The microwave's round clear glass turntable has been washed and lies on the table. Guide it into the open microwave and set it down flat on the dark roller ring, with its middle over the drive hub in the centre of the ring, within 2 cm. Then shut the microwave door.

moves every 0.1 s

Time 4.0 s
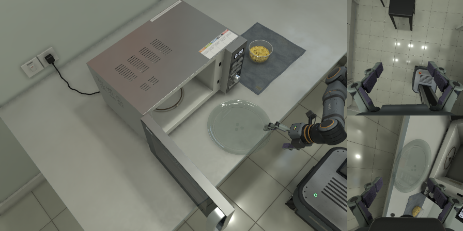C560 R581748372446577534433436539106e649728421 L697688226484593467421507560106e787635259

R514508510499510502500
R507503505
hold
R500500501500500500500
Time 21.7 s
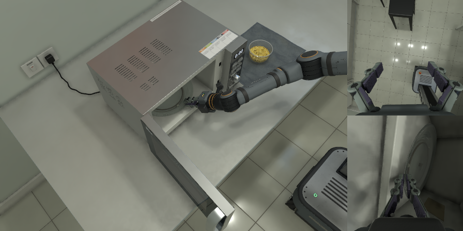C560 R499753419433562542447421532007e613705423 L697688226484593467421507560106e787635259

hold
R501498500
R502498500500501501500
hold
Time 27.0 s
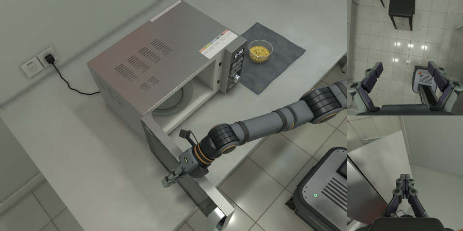C560 R482706317431567473437426476000e596680364 L697688226484593467421507560106e787635259

R517501510503501492500
R524501515505501488500
R528502517505501486500
R531502521505501484500
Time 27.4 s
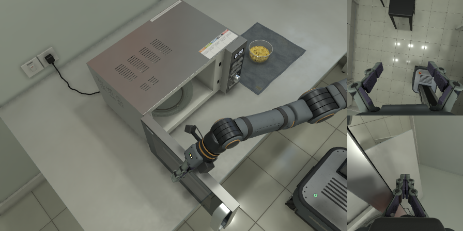C560 R490707322441578478427437472000e596683366 L697688226484593467421507560106e787635259

R532502523505502484500
R534501526505502485500
R535501528505503486500
R535500531504503487500
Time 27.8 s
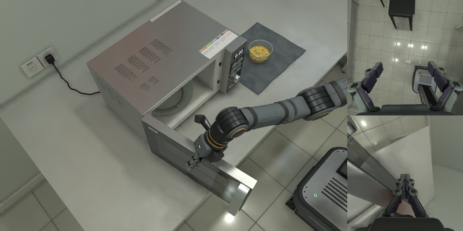C560 R502708331455588484417452471000e596688371 L697688226484593467421507560106e787635259

R534500533503504489500
R531500536503504491500
R529500538502505492500
R525499539502505494500
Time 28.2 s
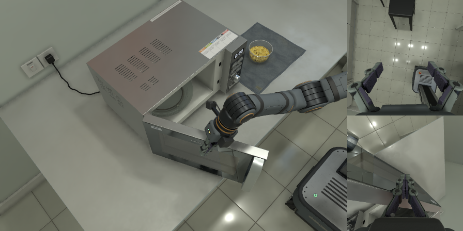C560 R512708344463592489411462475000e597694381 L697688226484593467421507560106e787635259

R523499541501506495500
R520499542501507496500
R517500544500509497500
R514500545500510498500
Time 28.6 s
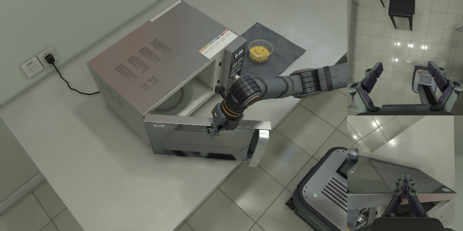C560 R518708359465594493408465483000e598696396 L697688226483593467421507560106e787635259

R511500546500510498500
R508499546500511499500
R505498546500512499500
R501498546500514500500
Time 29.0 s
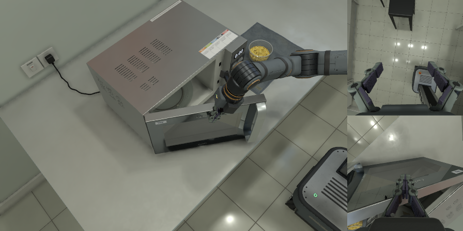C560 R520708375465594498406465495000e601692414 L697688226483593467421507560106e787635259

R498498547500514499500
R496499546500514499500
R493499544500512500500
R492499540500510500500
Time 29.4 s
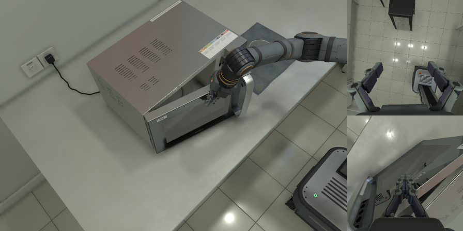C560 R517708391466594504407466511000e603684425 L697688226483593467421507560106e787635259

R491498535500509500500
R492498528500507500500
R492498522501505500500
R493499518501504500500
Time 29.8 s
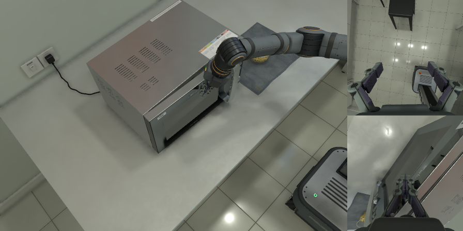C560 R513708401467594506408467519000e603680428 L697688227484593467421507560106e787635259

R493499515
R494499513500502501500
R494499513500502501500
hold
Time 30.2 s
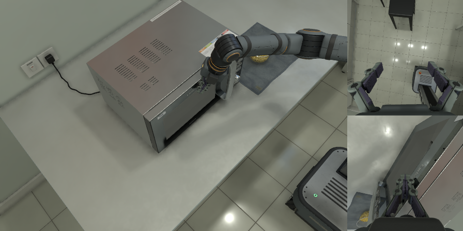C560 R512708404468594506408467521000e603681426 L698688226483593467421507560106e787635259

hold
hold
L499498504
hold
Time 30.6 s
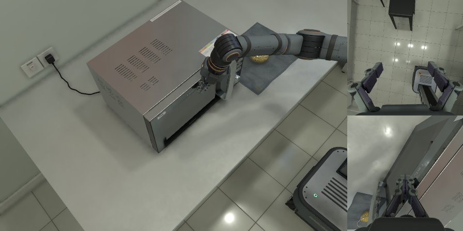C560 R512708404468595506408467521000e602681426 L698688226483593467421507560106e787635259

hold
R502498502502501502510
R509496495502501502533
R519494484
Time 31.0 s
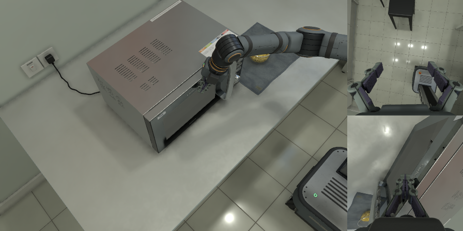C560 R513708403467594507409466522002e603680428 L697688227484593467421507561106e787635259

R527492474501500500540
R530491470501500500540 L503500499
R527491470500500500540 L503501497
R521494477499500499540
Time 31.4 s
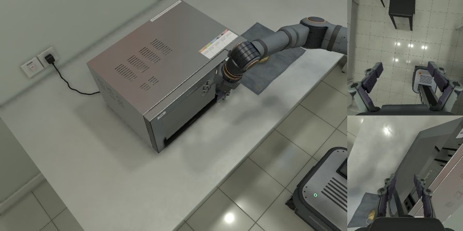C560 R522705393466594509409465522054e606675433 L697688226484593467420507560106e787634260

R515497486499500499528 L501499501
R509498494
hold
hold
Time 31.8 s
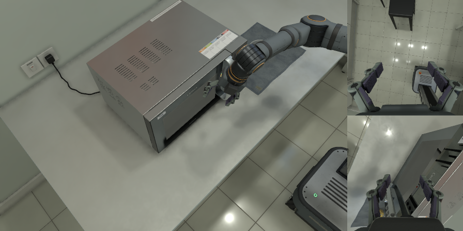C560 R525705390467594508409466522075e606674433 L697688227484593467421508560106e787634260

hold
L502500500
hold
R502499501
hold
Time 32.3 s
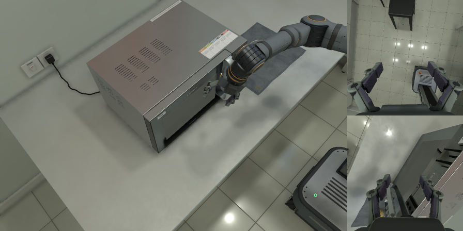C560 R525705390467594508409466522075e606674433 L697688226484593467421507560106e787635259

hold
hold
hold
hold
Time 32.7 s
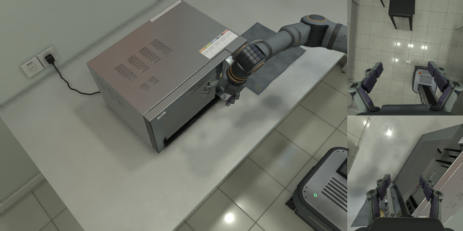C560 R525705390467594508409466522075e606673433 L697688226484593467421507560106e787635259

hold
hold
hold
hold
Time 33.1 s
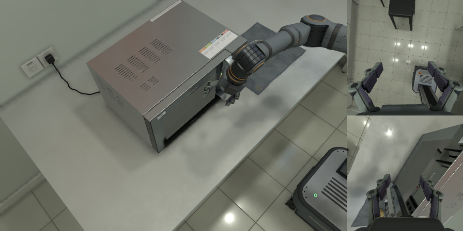C560 R525705390467594508409466522075e606673433 L697688226484593467421507560106e787635259

done
